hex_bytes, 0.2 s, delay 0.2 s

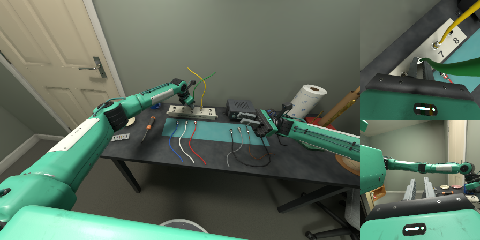R 249 344 365, -96 -28 -5, -3 -7 100, 22. L 78 528 679, 41 88 26, 51 1 -86, 14. Camera 598, 0 69 72, 100 0 0

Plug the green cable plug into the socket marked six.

800800800800800800CC380F7F77D680280C802FFE
